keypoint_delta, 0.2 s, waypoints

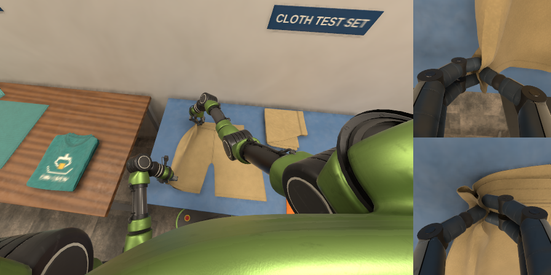R -60 869 573, 0 100 0, 99 0 -13, 0, tips 0 -4 140, 12 8 144, -12 8 144. L -194 813 186, 0 100 0, 99 0 -13, 0, tips 0 5 141, 12 -8 144, -12 -8 145. Base. Head -15 62. Camera 1714, 0 88 47, 100 0 0

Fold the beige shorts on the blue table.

R504490500t500517491i500482491m500482491 L515473497501500501501500501t500482489i500517491m500519491 B500500500
